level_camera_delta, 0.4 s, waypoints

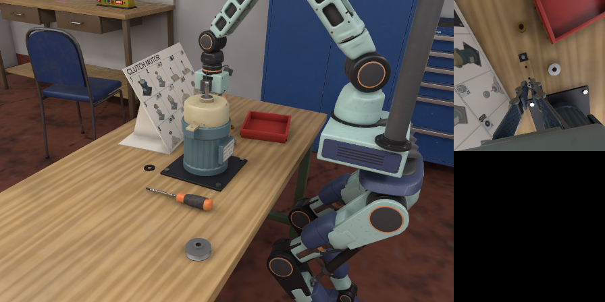R -32 537 1221, 0 100 0, 90 0 -43, 9. Base. Camera 606, 2 46 89, 100 -4 0

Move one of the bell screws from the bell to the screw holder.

R500513500500500500491 B500500500
